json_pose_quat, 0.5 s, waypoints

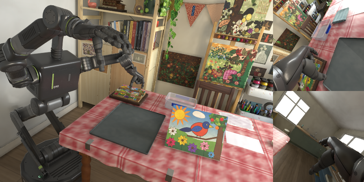R 749 -243 551, 63 8 -77, 76 15 63, 96, tips 15 -12 123, 21 106 124, 4 106 125, -13 107 122, -28 104 102. L 442 372 180, 0 0 -100, -41 -91 0, 55, tips 15 1 124, 15 -94 125, 6 -44 74, -10 -40 66, -22 -39 60. Base. Camera 1106 -657 702, -49 77 -41, 80 58 12
{"right": {"position": [0.749, -0.243, 0.551], "rotation": [0.231, 0.603, 0.723, 0.246], "gripper": 0.096, "thumb": [0.015, -0.012, 0.123], "index": [0.021, 0.106, 0.124], "middle": [0.004, 0.106, 0.125], "ring": [-0.013, 0.107, 0.122], "little": [-0.028, 0.104, 0.102]}, "left": {"position": [0.442, 0.372, 0.180], "rotation": [0.001, -0.978, 0.209, 0.001], "gripper": 0.055, "thumb": [0.015, 0.001, 0.124], "index": [0.015, -0.094, 0.125], "middle": [0.006, -0.044, 0.074], "ring": [-0.010, -0.040, 0.066], "little": [-0.022, -0.039, 0.060]}, "base": [0.000, 0.000, 0.000]}

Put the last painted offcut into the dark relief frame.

{"done": true}
